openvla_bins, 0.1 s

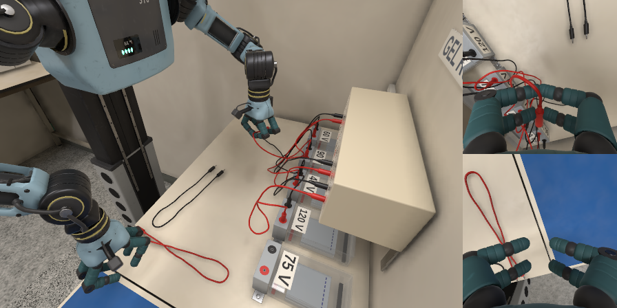R -227 244 488, 15 81 57, -70 49 -52, 23, tips 19 -20 109, 19 20 109, -19 20 109, -19 -20 109. L 86 -51 716, 7 79 61, -59 -46 66, 0, tips 19 4 107, 19 -5 107, -19 -11 106, -19 10 106. Base. Camera 580, -2 -78 -63

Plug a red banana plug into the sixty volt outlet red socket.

128 128 128 128 128 128 54 128 128 128 128 128 128 128 128 128 128 128 128 136 124 127 131 149 145 0 128 128 128 128 128 128 128 128 128 128 128 128 128 128 128
